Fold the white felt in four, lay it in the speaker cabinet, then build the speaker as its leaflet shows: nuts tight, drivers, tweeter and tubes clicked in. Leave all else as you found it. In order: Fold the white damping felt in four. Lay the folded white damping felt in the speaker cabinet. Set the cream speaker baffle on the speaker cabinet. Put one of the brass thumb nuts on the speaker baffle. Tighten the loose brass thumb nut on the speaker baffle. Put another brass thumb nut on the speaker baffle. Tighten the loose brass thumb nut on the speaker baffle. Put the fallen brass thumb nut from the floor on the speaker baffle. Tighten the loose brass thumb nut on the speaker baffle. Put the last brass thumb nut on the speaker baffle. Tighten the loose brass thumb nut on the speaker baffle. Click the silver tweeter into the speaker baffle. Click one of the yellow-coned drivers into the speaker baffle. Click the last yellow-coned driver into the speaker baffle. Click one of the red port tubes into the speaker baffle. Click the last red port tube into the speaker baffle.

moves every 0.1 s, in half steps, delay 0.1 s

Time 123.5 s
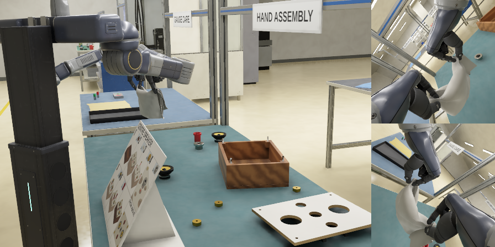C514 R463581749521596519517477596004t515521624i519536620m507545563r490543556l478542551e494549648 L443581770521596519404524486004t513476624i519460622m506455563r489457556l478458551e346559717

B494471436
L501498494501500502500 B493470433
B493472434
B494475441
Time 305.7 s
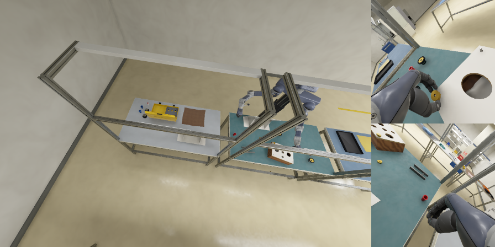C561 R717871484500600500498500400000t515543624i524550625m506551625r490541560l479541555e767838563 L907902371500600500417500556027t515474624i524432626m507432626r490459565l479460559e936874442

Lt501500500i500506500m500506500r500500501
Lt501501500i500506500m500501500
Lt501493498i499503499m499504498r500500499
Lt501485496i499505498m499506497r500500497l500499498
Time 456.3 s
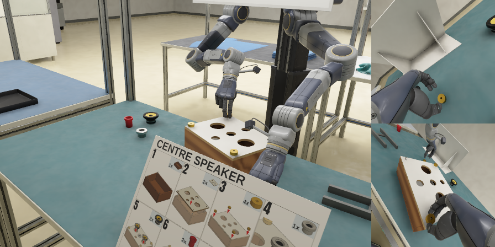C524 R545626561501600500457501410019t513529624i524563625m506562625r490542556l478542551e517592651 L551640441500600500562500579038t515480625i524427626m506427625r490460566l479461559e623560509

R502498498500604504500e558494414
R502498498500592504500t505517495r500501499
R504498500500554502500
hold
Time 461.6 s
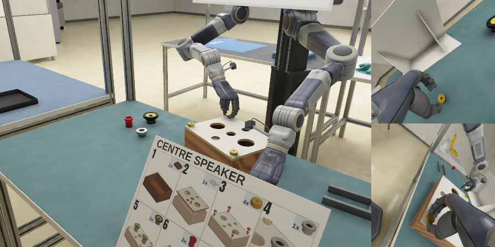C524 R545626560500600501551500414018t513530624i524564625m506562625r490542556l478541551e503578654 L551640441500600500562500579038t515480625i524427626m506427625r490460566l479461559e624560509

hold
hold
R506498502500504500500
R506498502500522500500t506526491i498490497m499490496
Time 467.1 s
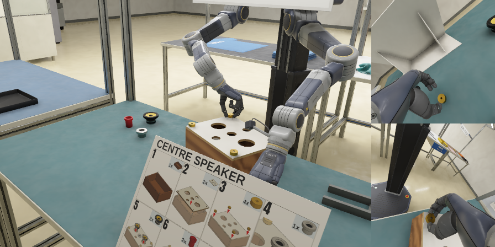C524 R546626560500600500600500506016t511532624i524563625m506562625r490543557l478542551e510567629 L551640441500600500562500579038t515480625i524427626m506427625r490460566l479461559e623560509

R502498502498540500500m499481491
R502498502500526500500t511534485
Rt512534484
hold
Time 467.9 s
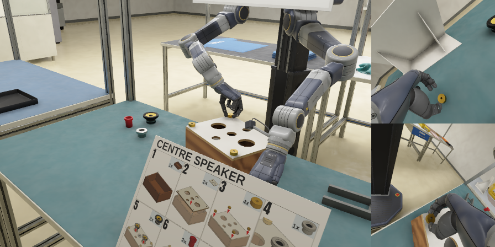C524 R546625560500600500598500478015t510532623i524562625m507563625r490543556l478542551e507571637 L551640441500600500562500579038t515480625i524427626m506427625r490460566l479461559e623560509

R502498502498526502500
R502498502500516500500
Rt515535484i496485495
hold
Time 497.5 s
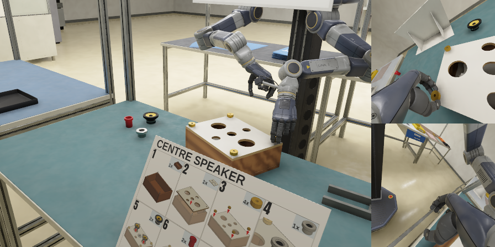C524 R577609573500600500597500474050t514514624i523579625m506580625r490540566l478539559e525564648 L579625505500600500531500595019t515472624i523438625m506439625r490460562l479460556e667569537

L500498502498558500500r500500497l500500498
L502500504500584500500t501486496m500506497l500500498e548444500
L502500504500582500500r500499497l500499498
L502500504500574500500t500485496i499507498m500507497l500499498
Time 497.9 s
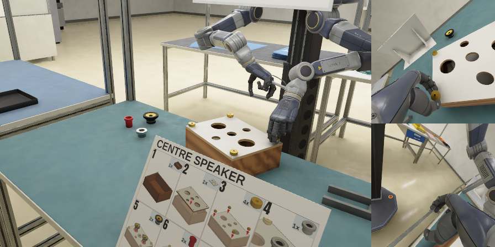C524 R578608573500600500597500474050t514514624i523579625m506580625r490540566l478539559e525564648 L579625505500600500568500573018t516472624i523437625m506439625r490460559l479460553e673562536

L502498502502568500500t499484496i499509498m500508497
L502498502500562500500t499483495i499509497r499499499l500499499
L502498502500558500500m500509496
L502498502500556500500r500498499l500499499
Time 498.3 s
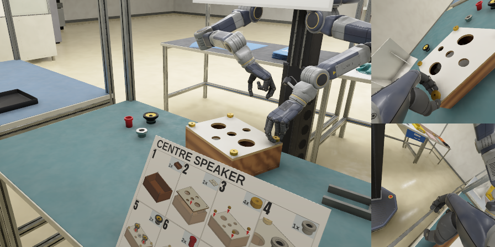C524 R577609573500600500597500474050t514514624i523579625m506580625r490540566l478539559e525564648 L579625505501600500595499532018t516471624i524437625m506439625r490459557l478459551e675549534

L500498500500566500500e484570510
L502498500500578500500e466586510
L502498502502588502500
L502500502502596500500
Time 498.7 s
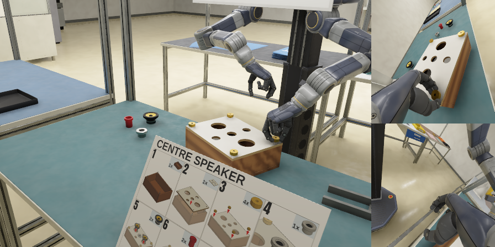C524 R578608573500600500597500474050t514514624i523579625m506580625r490540566l478539559e525564648 L579625505500600499598500480017t516470624i524437625m506439625r490458556l478458551e671560535

L502498502500602500500
L502498502500604500500t498485495i498510497r499499500e390478464
L502498502500604498500
L504498502500604498500e376466480
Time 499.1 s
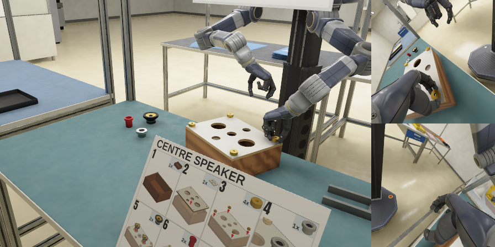C524 R577609573500600500597500474050t514514624i523579625m506580625r490540566l478539559e525564648 L579625505499600500558500418017t516470624i524436625m506439625r490457556l478458551e653561529

L504498502500602498500
L502498500498602498500
L502496500500588498500e402480512
L504496500500548498500
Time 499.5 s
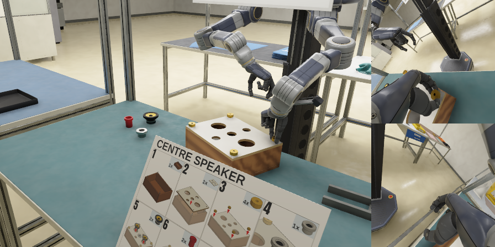C524 R577608573500600500597500474050t514514624i523579625m506580625r490540566l478539559e525564648 L579625506499600500487500401017t516470624i524436625m506438625r490457556l478458551e629555527

hold
L504496502498502498500
hold
hold
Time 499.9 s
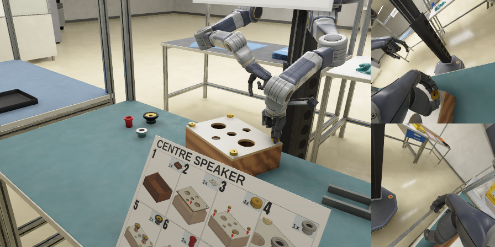C524 R578608573500600500597500474050t514514624i523579625m506580625r490540566l478539559e525564647 L579625505499600500474500404018t515470624i524437625m506438625r490457556l478458551e623554528

L502498500t500492498i499506498m500507497
L502498500500492498500t500499500i500501500m500501500
L502498500500456498500t500501500i500499500m500499500
L502498500500418500500t500503500i500498500m500498500
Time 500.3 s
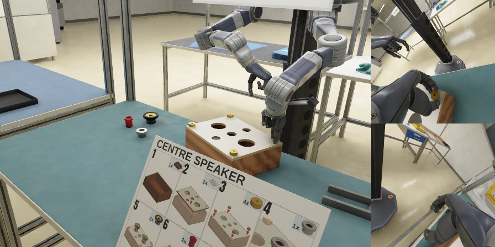C524 R577608573500600500597500474050t514514624i523579625m506580625r490540566l478539559e525564648 L579625505500600500480500402020t515471624i525435626m506437626r490457556l478458551e623554528

L504500500500400500500t500503500i499498500m500498500e600518494
L504498502500396500500
L502496506500396500500m500500499e616520512
L500496506500396500500
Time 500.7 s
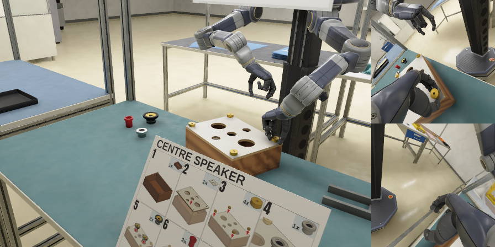C524 R578609573500600500597500474050t514514624i523579625m506580625r490540566l478539559e525564648 L579625505500600499550499413026t514473624i524432626m506432626r490457556l478458551e643558527

L500498504500396500500i500501499m500501499e604518530
L500498504500398502500
L500498506502406502500e574498528
L500496506500416502500
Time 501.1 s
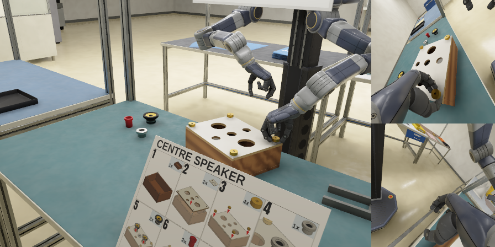C524 R577609573500600500597500474050t514514624i523579625m506580625r490540566l478539559e525564648 L579625505501600499596499472025t514474624i524432625m506434625r490457556l478458551e666561533

L502498504500422502500m500499500e538468508
L500498504500428502500r500500503l500501501e524474504
L500498506500434500500r500502506l501502505e516510512
L498498506500434500500m500499500r501504505l500502504e508560526
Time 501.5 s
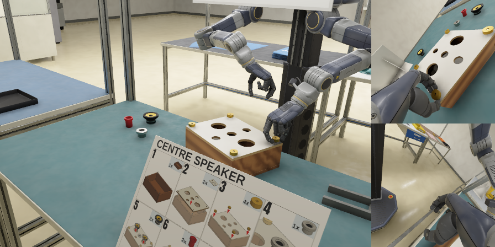C524 R577609573500600500597500474050t514514624i523579625m506580625r490540566l478539559e525564648 L579625505501600500596499528026t514474624i524433625m506433625r490457558l478459551e675555535

L498498504500428502500r500502505l501501506e496586534
L502498500500424500500r500501503
L502498500498416500500t501500500r500500503l501500504
L500498502498406498500r500500502l500500502
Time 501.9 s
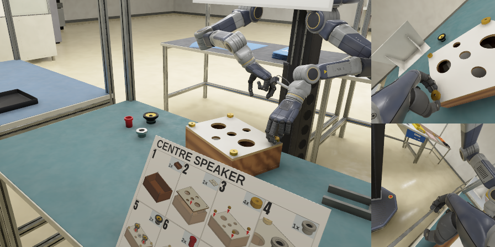C524 R578608573500600500597500474050t514514624i523579625m506580625r490540566l478539559e525564648 L579625505500600501568500573026t514474624i524433625m506432625r490460564l479460558e675570541

L500498502500424500500
L500500502500464500500
L502500502500490498500
hold
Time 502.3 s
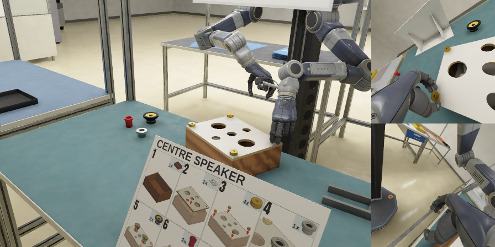C524 R577609573500600500597500474050t514514624i523579625m506580625r490540566l478539559e525564648 L579625505499600500531500595027t515475624i524433625m506432625r490460565l478460559e666579543

Lt500500501r500500501
L502500502t500500501i499504500m500505500
Lt499500500
Lt500500499i500504500
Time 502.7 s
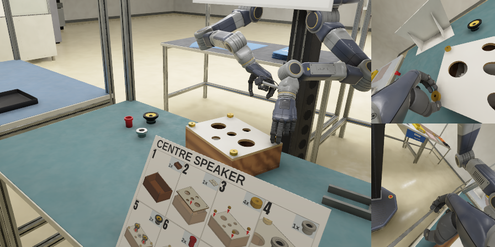C524 R578609573500600500597500474050t514514624i523579625m506580625r490540566l478539559e525564648 L579625505500600500531500595026t515475625i524434625m506434625r490460566l478460559e666579543

Li500504500m500505500
Li500504500m500505500
Li500504500
Lt500497500i500501500m500501499
Lt501490498i499503499m500504498r500500498l501500499
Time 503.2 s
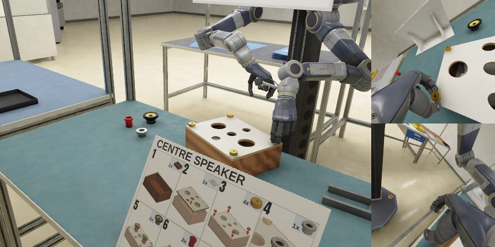C524 R577609573500600500597500474050t514514624i523579625m506580625r490540566l478539559e525564648 L579625505500600500531500595022t515476624i524439625m506439626r490460566l478460559e666579543

Lt501483496i499506498m500506497r500500497l501500497
Lt501483495i499507497m500508496
Lt501483496i499509497m500509496r500500497
Lr500500497l500500498
Ll500500498
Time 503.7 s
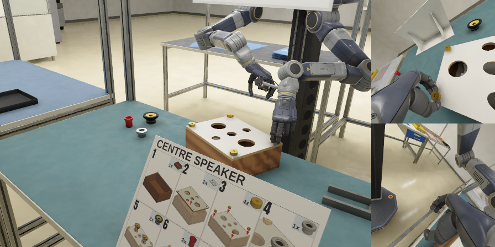C524 R577609573500600500597500474050t514514624i523579625m506580625r490540566l478539559e525564648 L579625505500600500531500595018t516473624i524439625m506439625r490460563l479460557e666580543

Lr500500497l500500498
L500498502500528500500l500499498e520480496
L500498504500570500500r500499497l500499498
L502498504500588500500
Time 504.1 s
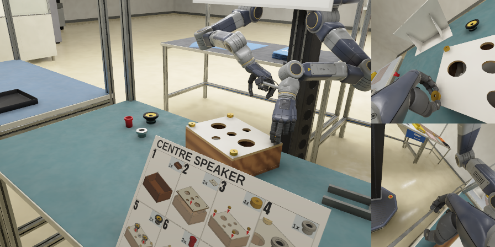C524 R577608573500600500597500474050t514514624i523579625m506580625r490540566l478539559e525564648 L579625505500600500539500592018t515473624i524440625m507440625r490460560l479460554e668578543

L502498504500586500500r500499498l500499498e538436482
L502498504500580500500
L502498504500576500500
L504498502500572500500r500499499
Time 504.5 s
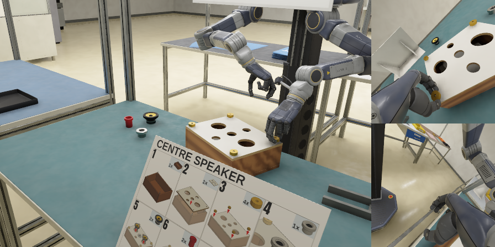C524 R577609573500600500597500474050t514514624i523579625m506580625r490540566l478539559e525564648 L579625505501600500586499551018t516473624i524439625m507439625r490459557l478459552e676565540

L504498502500572502500
L504498502500578502500
L502498502500584500500t499485496r499499499
L502498502500590500500e432502470
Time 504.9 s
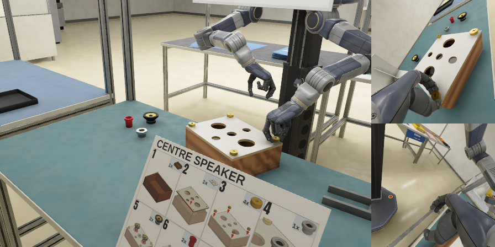C524 R577608573500600500597500474050t514514624i523579625m506580625r490540566l478539559e525564648 L578625505500600500600500498018t517472624i525438625m507439625r490458556l478458551e673564537

L504498502500598500500
L504498500500602500500
L504498500500604498500e384474466
L504498500500604498500
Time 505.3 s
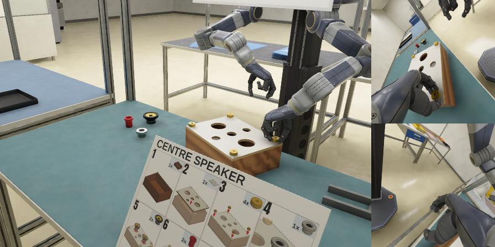C524 R577608573500600500597500474050t514514624i523579625m506580625r490540566l478539559e525564648 L578625505500600500574500433018t517471624i525438625m507438625r490458556l478458551e656563530

L504498500500604498500
L504498500500604498500e376470498
L504498500500602498500
L504498498498572498500
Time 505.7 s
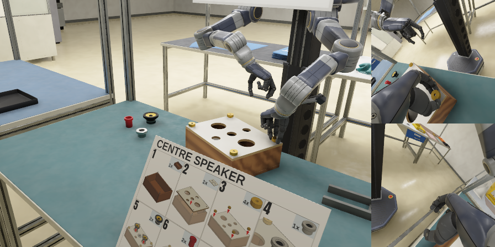C524 R577609573500600500597500474050t514514624i523579625m506580625r490540566l478539559e525564648 L578625506499600500506500400018t516471624i525438626m507438626r490458556l478458551e632557527

L504498498498530498500
L504498500
L504498500500502498500
hold
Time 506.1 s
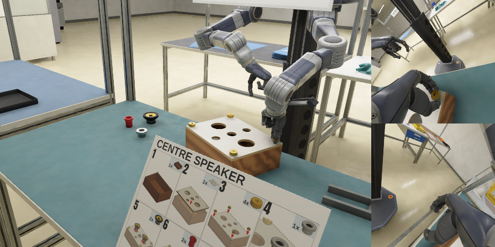C524 R577608573500600500597500474050t514514624i523579625m506580625r490540566l478539559e525564647 L578625505499600500475500403018t516471624i525438625m507438626r490458556l478458551e623555528

hold
L504498500498498498500t500488496r500499500
L502498498498490500500t500494499i499504499m500505499
L502498498498456500500t500501500i500499500m500499500r500501500
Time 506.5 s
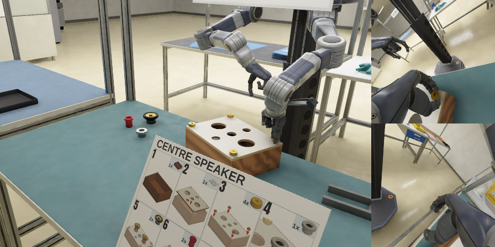C524 R577608573500600500597500474050t514514624i523579625m506580625r490540566l478539559e525564648 L578625505500600500474500403018t516471624i525438625m507438626r490458556l478458551e622555528

L504498500500418500500t500502500i500498500m500498500r500501500e572512490
L504500502500400500500t501503500i500497500m500497500
L504500502500398500500t501504500i500497500m500498500
L502498504500396500500t500501500m500499499e612528514
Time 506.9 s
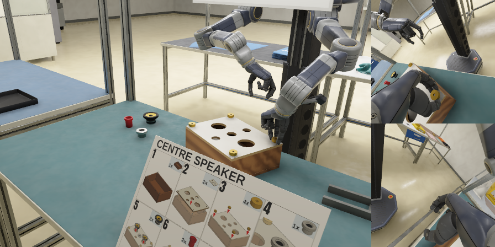C524 R577608573500600500597500474050t514514624i523579625m506580625r490540566l478539559e525564647 L579625504500600500524500403023t515473624i525435626m507434626r490458556l478458551e637558527

L500496504500396500500
L500498506500396500500e604522532
L500498506500396502500
L502498504500404502500i500499500m500499500e578506532
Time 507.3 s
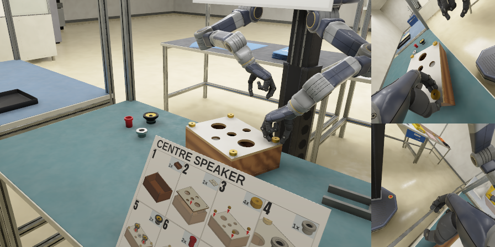C524 R577609573500600500597500474050t514514624i523579625m506580625r490540566l478539559e525564648 L579625504501600499585499447026t515474624i525433626m507433625r490458556l478458551e660563532

L500496504500412502500i499499500r500502503l500502504
L500498506500416502500r500501506l500501503
L500498506500422502500l501503504e528516524
L500498506500424502500r500500503l501501504e510564538
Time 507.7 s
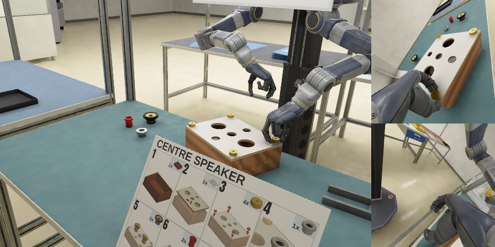C524 R578608573500600500597500474050t514514624i523579625m506580625r490540566l478539559e525564648 L579625504501600500599499513027t515474624i524432626m507432625r490460559l478460554e674562537

L498498504500422500500r500500502l501501504e492584542
L500498502500418500500r500500502
L500498500500412500500r500500502
L500498500500406500500r500500502l500500501
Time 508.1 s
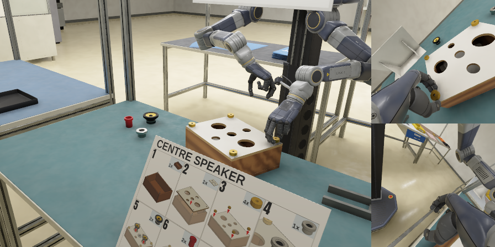C524 R577608573500600500597500474050t514514624i523579625m506580625r490540566l478539559e525564648 L579625505500600500576500565027t515474624i524432626m507432625r490460563l479461558e674576545

L502498502498418498500r500500502
L502500504498456498500
L502502504500486498500
L504500502
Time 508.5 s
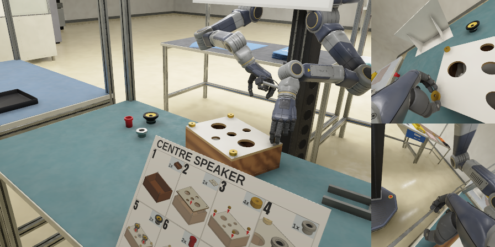C524 R577609573500600500597500474050t514514624i523579625m506580625r490540566l478539559e525564648 L578625505499600499532501595027t515475624i524432626m507432625r490460565l478461559e664585547

Le498494492
hold
hold
Lt500496500i500507500m500506500
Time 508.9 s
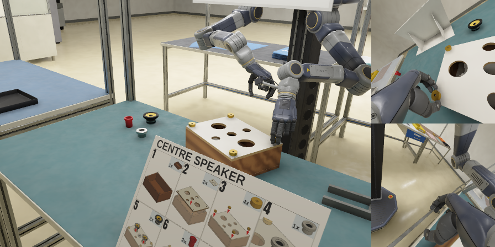C524 R578609573500600500597500474050t514514624i523579625m506580625r490540566l478539559e525564648 L579625505500600500531500595027t515475624i524432626m507432625r490460566l478461559e664585547

hold
Lt500501500i500507499
Lt500501500i499503499m500506500
Lt500494499i499505499m499503499
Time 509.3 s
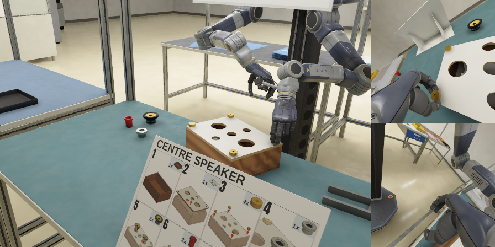C524 R577608573500600500597500474050t514514624i523579625m506580625r490540566l478539559e525564648 L579625505500600500531500595022t515473625i524437626m507437626r490460566l478461559e664585547

Lt501486497i498508498m499505497r500500497l501499498
Lt502480495i498510497m499507496
Lt502482495r500500497l501499497
Lt502482495i498511497m500508497r500500497
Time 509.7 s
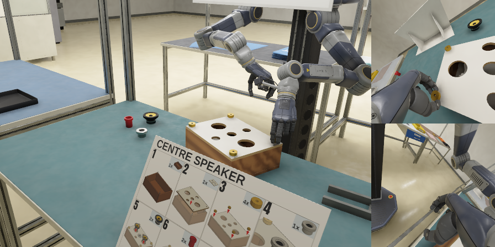C524 R577609573500600500597500474050t514514624i523579625m506580625r490540566l478539559e525564648 L579625505500600500531500595019t515472624i524438626m506438625r490460564l479461558e664585547

Ll500500498
Li499511496r500500497l500500498
hold
L502500502500520500500r500499497l500499498
L500500504500560500500
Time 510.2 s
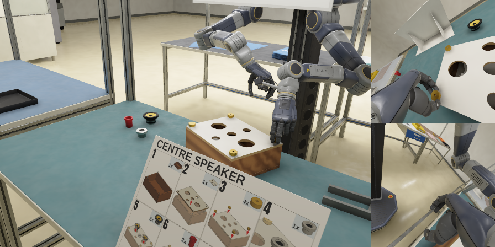C524 R577609573500600500597500474050t514514624i523579625m506580625r490540566l478539559e525564648 L579625505500600500533500594018t515472624i525439626m506438625r490460560l479460554e664585547

L500498504500588500500t501482495r500499497l500499498e556450490
L502500504500592500500
L502500504500586500500
L502500504500582500500t501483495r500499499l500499499
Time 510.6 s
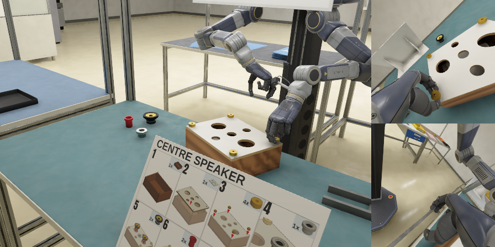C524 R578609573500600500597500474050t514514624i523579625m506580625r490540566l478539559e525564648 L579625504501600500581500558018t515471624i525438626m506438625r490459557l478459552e674576545

L502500504500580500500
L502498504502580500500
L502498504502584500500
L502498504500590502500
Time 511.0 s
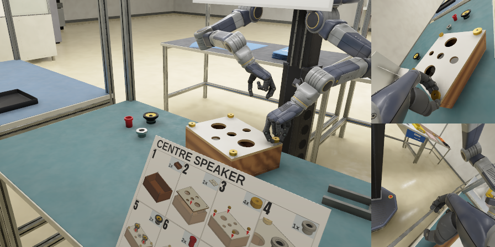C524 R577609573500600500597500474050t514514624i523579625m506580625r490540566l478539559e525564648 L579625504501600500600499502018t515471624i525438626m506438625r490458556l478458551e673568540

L502498504500596500500
L502500504500600500500e408476456
L502498504500604500500
L504498504500604498500
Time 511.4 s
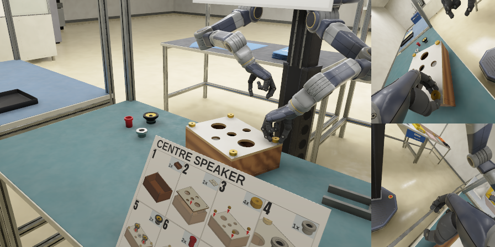C524 R577608573500600500597500474050t514514624i523579625m506580625r490540566l478539559e525564648 L578625505500600499576500436018t515471624i525438626m506438625r490458556l478458551e659566533

L502498502500602498500
L502498502500602498500e378464488
L504498502500602500500
L504498502500592500500
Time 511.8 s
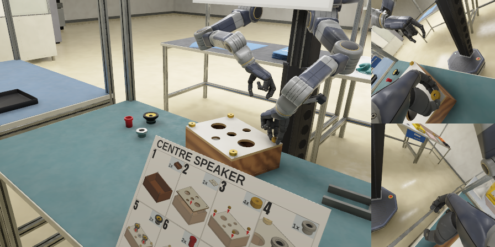C524 R577609573500600500597500474050t514514624i523579625m506580625r490540566l478539559e525564648 L578625505500600500509500400018t514471624i525438626m506438625r490458556l478458551e635559527

L502498502500554498500
Lt503484495i497512496r499499500
L504498502498502500500
hold
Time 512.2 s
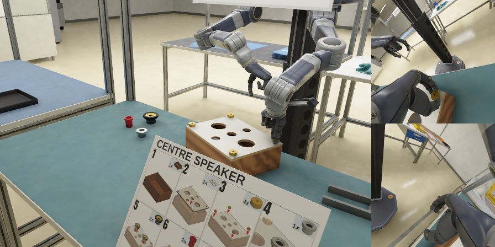C524 R577608573500600500597500474050t514514624i523579625m506580625r490540566l478539559e525564648 L578625505500600501476501403018t515471624i524438626m506438625r490457556l478458551e622557529

hold
L502498500t502488497i499509498m500506498
L500498498498490500500t500497499i500503499m500502499
L502498498498456500500t500501500i500499500m500499500e528502494
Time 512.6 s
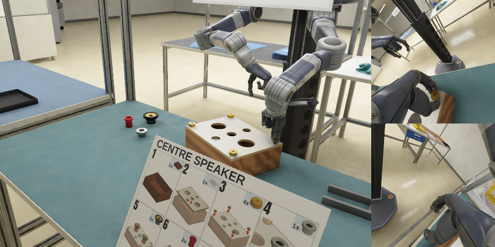C524 R577608573500600500597500474050t514514624i523579625m506580625r490540566l478539559e525564648 L578625505500600500476500403019t515471624i524437626m506437626r489457556l478458551e622557529

L502500500498418500500t500503500i499498500m500498500
L502500500500400502500t500504500i499497499m500498499
L500500502500396502500t500503500m500499499e612532506
L498498502500394502500i500498500
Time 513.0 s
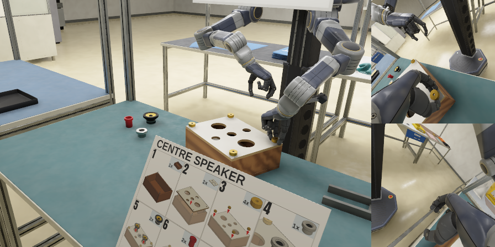C524 R578609573500600500597500474050t514514624i523579625m506580625r490540566l478539559e525564648 L579626504501600500534500406026t514474624i524434626m507432626r489457556l478458551e636560528

L496496502498394502500i500499500e612532528
L496496502498396502500m500502500
L498496504500396504500e594524540
L500496504500402504500i500501500
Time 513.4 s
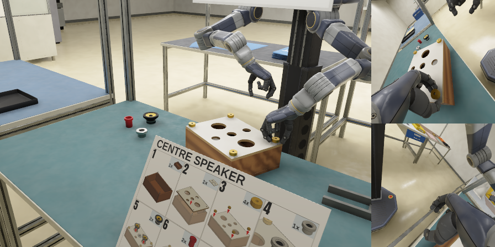C524 R577608573500600500597500474050t514514624i523579625m506580625r490540566l478539559e525564648 L579626504502600499590498456027t514475624i524432626m507433625r489457556l478458551e660566533

L500496504500408504500
L498496506500412502500m500499500e540524534
L498496506500414502500e518552542
L498496504498414500500i500499500m500498500r500501501l500500501
